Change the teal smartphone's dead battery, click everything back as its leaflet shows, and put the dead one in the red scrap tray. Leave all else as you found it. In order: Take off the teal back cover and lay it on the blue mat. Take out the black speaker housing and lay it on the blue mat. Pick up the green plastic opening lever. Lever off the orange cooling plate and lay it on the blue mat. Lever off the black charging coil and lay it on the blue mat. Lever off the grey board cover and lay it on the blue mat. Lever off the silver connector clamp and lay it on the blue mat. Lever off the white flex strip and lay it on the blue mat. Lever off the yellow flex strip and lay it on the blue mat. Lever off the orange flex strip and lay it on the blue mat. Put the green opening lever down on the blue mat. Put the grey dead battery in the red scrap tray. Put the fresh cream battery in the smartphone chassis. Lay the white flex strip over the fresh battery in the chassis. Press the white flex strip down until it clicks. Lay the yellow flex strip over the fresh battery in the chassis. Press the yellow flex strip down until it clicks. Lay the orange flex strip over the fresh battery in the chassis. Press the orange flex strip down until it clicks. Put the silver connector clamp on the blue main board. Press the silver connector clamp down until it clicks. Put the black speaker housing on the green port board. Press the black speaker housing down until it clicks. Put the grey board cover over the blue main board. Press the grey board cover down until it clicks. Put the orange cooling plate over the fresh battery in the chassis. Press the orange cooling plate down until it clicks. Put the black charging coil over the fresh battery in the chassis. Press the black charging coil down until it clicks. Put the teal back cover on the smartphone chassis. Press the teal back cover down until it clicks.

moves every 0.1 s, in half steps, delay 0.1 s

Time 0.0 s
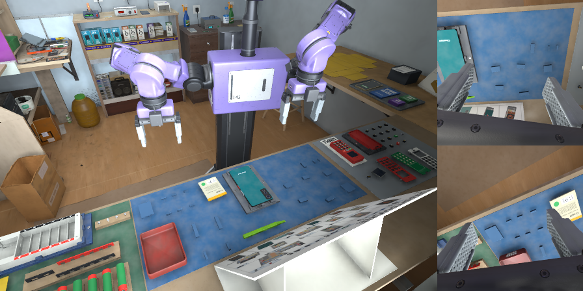C539 R455613396500600500598500518094e414573468 L561604412500600500598500517094e602544485

hold
R500496500 L500496500
R500484500e500486500 L500486500e500486500
R500468500e500468500 L500468500e500468500
R500450500e500450500 L500450500e500452500
R502434501e502438501 L502434501e499442502
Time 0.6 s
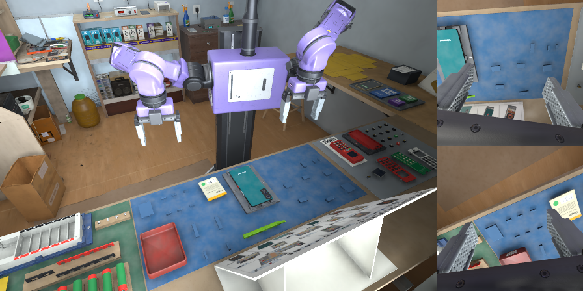C539 R455611396500600500598500517094e414572468 L561602412500600500598500518094e602543485

R502432501e502436501 L502432501e499440502
R500432500e502436501 L500432500e499440502
R500438500e500440500 L500438500e499440502
R500440500e500442500 L500440500e500440500
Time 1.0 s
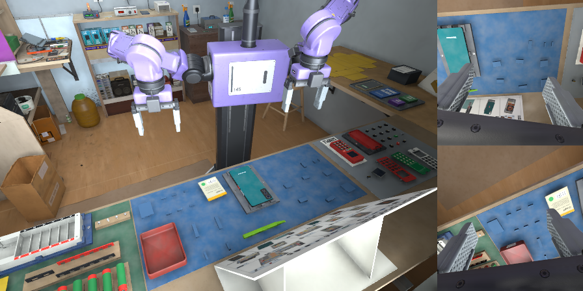C539 R455601396500600500598500518094e415562468 L561592412500600500598500518094e602534486

R500440500e500442500 L500440500e500440500
R500440500e500440500 L500440500e500440500
R500440500e500440500 L500440500e500440500
R500442500e500440500 L499442502e500440500
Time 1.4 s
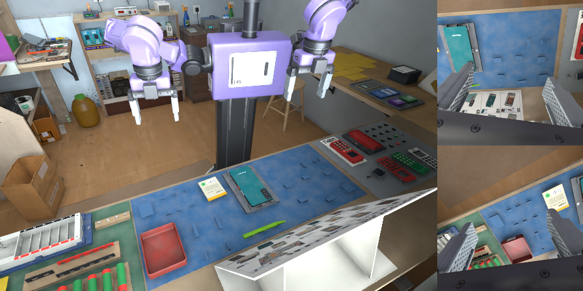C539 R455591396500600500598500518094e415551468 L561581412500600500598500518094e602522486

R500448500e497444501 L500448500e501442498
R500460500e496452500 L500460500e503448499
L500476500
hold
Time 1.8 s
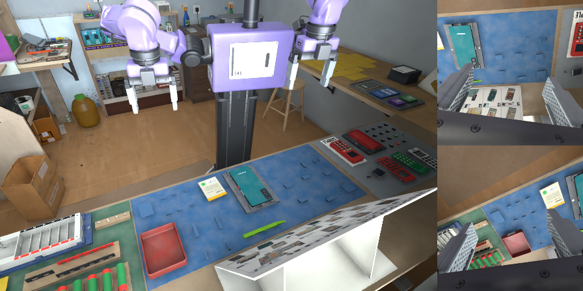C539 R455583396500600500598500517094e414543468 L561573412500600500598500518094e602514485

R500496500
hold
hold
B500500499
B500500494
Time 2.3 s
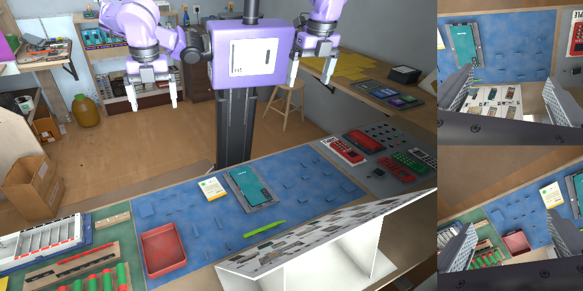C539 R455582396500600500598500518094e414542468 L561573412500600500598500518094e602513485

B500500485
B500500473
R496500502 B500500462
B500500453
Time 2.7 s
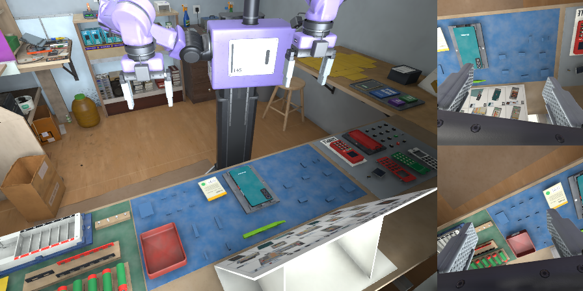C539 R451582399500600500599500514094e412542472 L557573411500600500599500514094e600513483

L497498501 B500500444
L497498501 B500500436
R499498502 B500500429
B500500424
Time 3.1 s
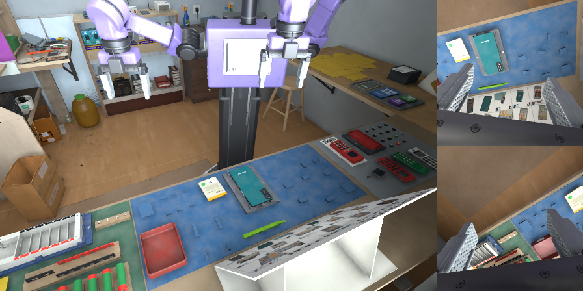C539 R431582412500600500600500498094e405543491 L538573408500600500600500498094e592513472

B500500420
R498500503 L499500502 B500500417
B500500415
B500500414
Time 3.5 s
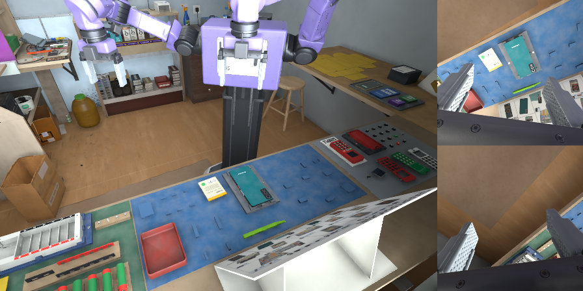C539 R404582441500600500596500473094e398543527 L506573409500600500596500473094e573513456

B500500416
B500500419
B500500423
R503498499 B500500428
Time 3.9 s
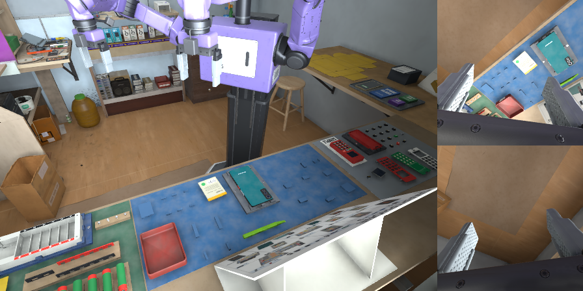C539 R388582469500600500589500454094e400543551 L482573417500600500589500454094e559513449

B500500435
B500500443
B500500452
R502500497 B500500462
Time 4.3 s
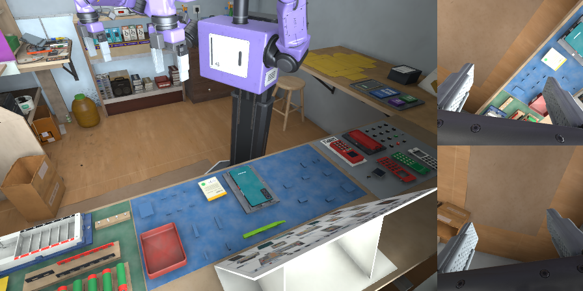C539 R379582499500600500577500436094e408543578 L459573429500600500577500436094e540513444

L504500498 B500500472
B500500483
R501498494 L505500496 B501500493
B510500499
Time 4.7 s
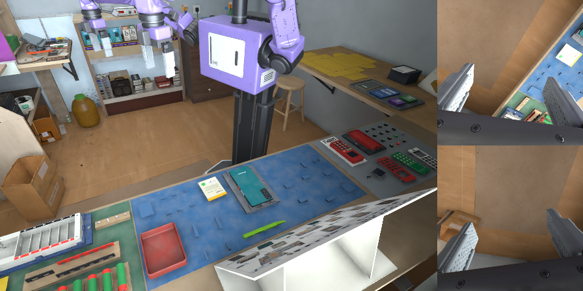C539 R377582509500600500572500431094e411543585 L453573434500600500572500431094e536513444

B524500501
B540500501
B552500500
B559500500
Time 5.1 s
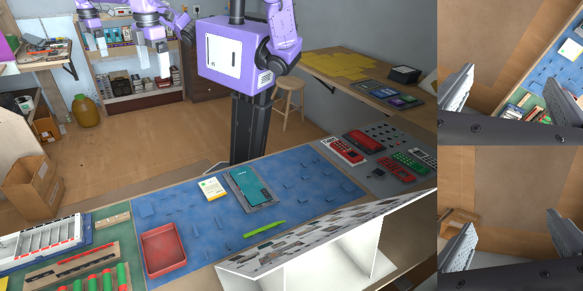C539 R370581501499600500572500431094e401542574 L446572426500600499572500431094e526513433

B559500500
B553500500
B542500500
R506496506 B528500500
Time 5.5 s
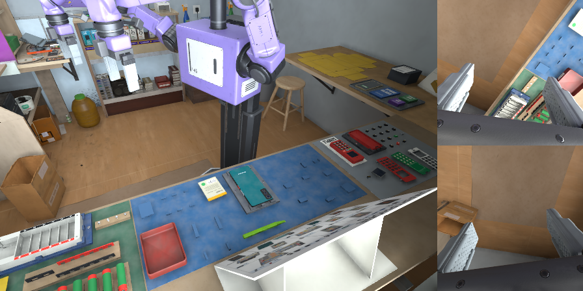C539 R353583483500600500572500431094e386542558 L428573408500600500572500431094e511513417

B512500501
B502500505
B499500514
B500500525
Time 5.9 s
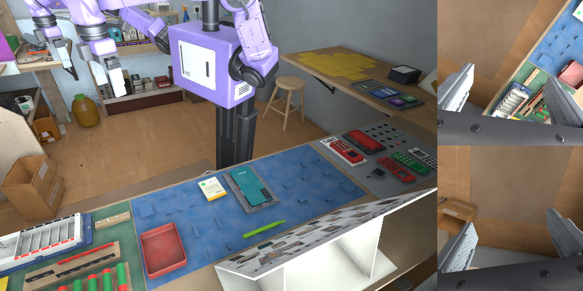C539 R349583480500600500573500431094e383542555 L425573404501600500573500431094e509513415

B500500535
R498502492 B500500544
L500500496 B500500552
R503498499 L504498500 B500500560
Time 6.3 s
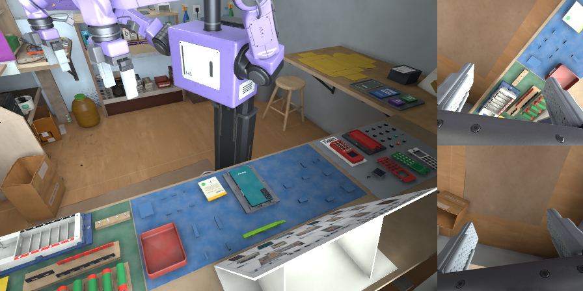C539 R353582463500600500580500440094e377542540 L437573397500600500580500440094e520513417

R504498500 B500500566
B500500573
B500500578
R502500497 L501500498 B500500582
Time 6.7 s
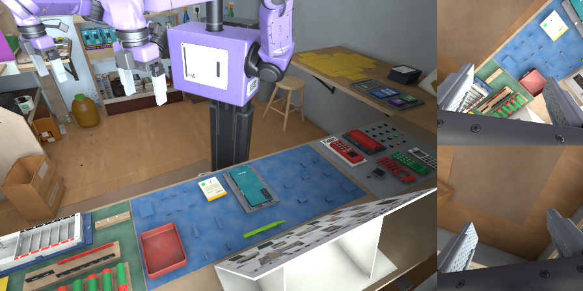C539 R362582440500600500589500454094e373542521 L455573388500600500589500454094e532513421

B500500584
L503498502 B500500586
B500500587
R500500500 B500500586
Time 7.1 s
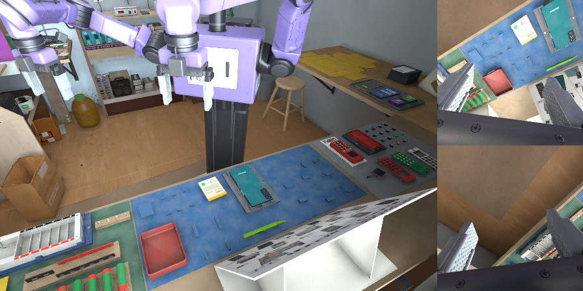C539 R380582408500600500597500476094e372542490 L483573380500600500597500476094e551513431

B500500584
B500500581
B500500577
B500500571
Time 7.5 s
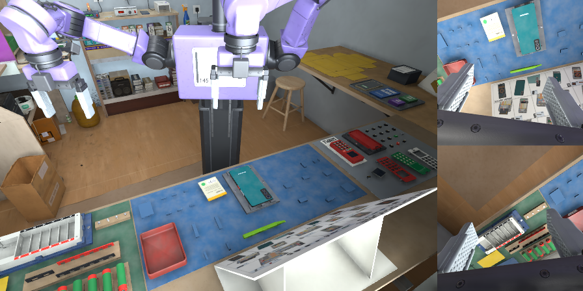C539 R410582379500600500600500503094e381542453 L516573380500600500600500503094e569513448

B500500564
B500500557
R497500501 B500500550
L497500501 B500500541
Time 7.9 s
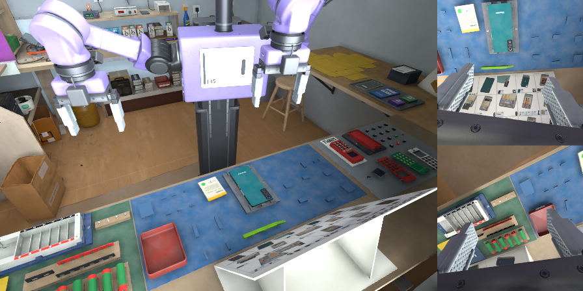C539 R430582366500600500598500519094e388542438 L536573384500600500598500519094e576513458

R496500502 B500500532
B500500522
B500500512
R496500502 L497500498
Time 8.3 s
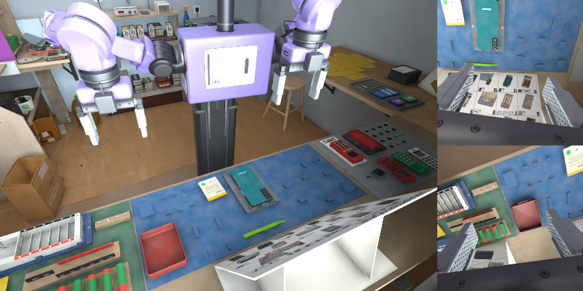C539 R444582360500600500596500529094e395542427 L548573389500600500596500529094e580513466

hold
hold
hold
hold
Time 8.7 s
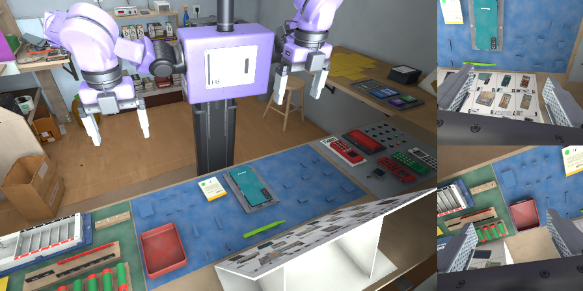C539 R444582360500600500596500529094e395542427 L547573388500600500596500529094e580513466

hold
R505502503501500498500
R516506505504502493500
R533512511508506486500
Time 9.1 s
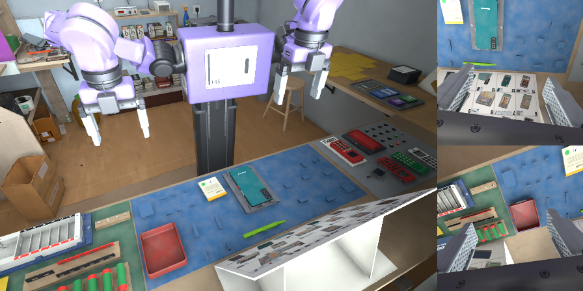C539 R444582360500600500596500529094e395542427 L547573388500600500596500529094e579513466

R557518518513512478500
R580522526518516469500
R601524534526522460500
R622522542535530453500e507514481
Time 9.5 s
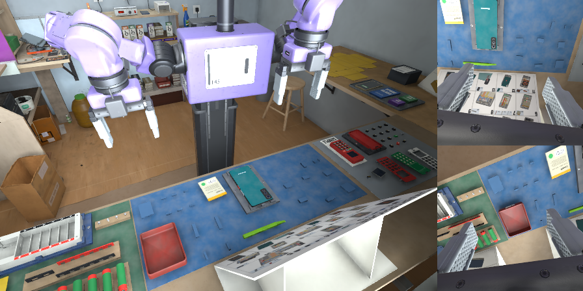C539 R453585363512599507597487522094e396543425 L547573388500600500596500529094e579513466

R639516548544536445500e509518477
R655506553555544439500e511522474
R665494552566552437500e512524472
R671478546577562437500e513526470
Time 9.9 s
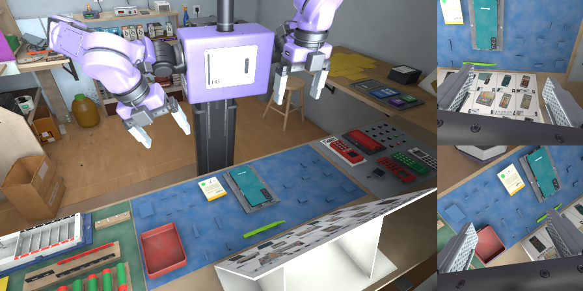C539 R474588370542588524591458498094e398545421 L547573388500600500596500529094e579513466

R673464533589570437500e514530469
R667452516602578438500e514532469
R655446490616584441500e514536469
R638450459627590447500e511542469
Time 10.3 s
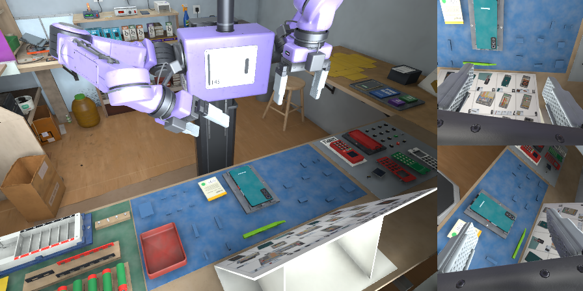C539 R501583376577553535563446445094e401549416 L547573388500600500596500529094e579513466

R617462428636594455500e514544469
R594482400641596463500e512544472
R570508379641596470500e513542475
R546534369637596477500e511540478
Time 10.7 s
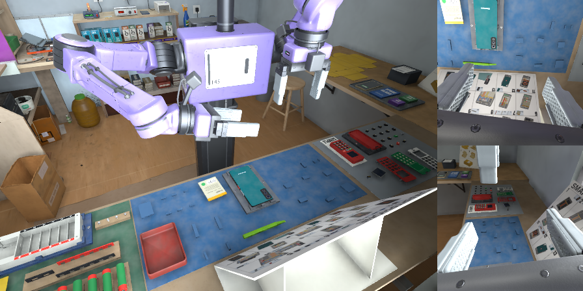C539 R518577368597517519522486403094e403554413 L547573388500600500596500529094e579513466

R523560367629594486500e510532483
R500578374621592495500e511524486
R482590389612590504500
R466594408602586509500
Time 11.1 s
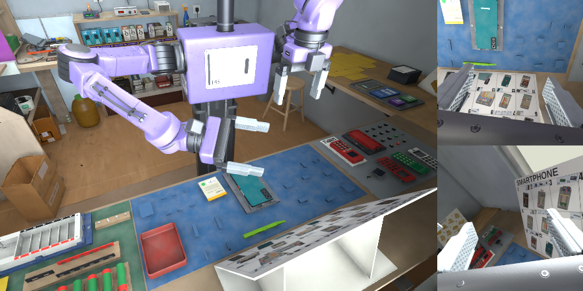C539 R524585345596510472472559424094e406559409 L547573388500600500596500529094e579513466

R454594428593582516500
R442594449586578519500e509500493
R435594473583574524500e511498493
R429592497580572526500e509502493
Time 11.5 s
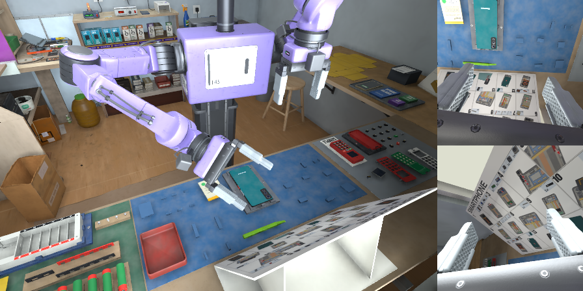C539 R517599334576538447445581479094e407559408 L547573388500600500596500529094e579513466

R428590520577568527500e510496494
R429582541574564528500e510494494
R430574556571558529500e513492494
R433562570569554529500e513492494
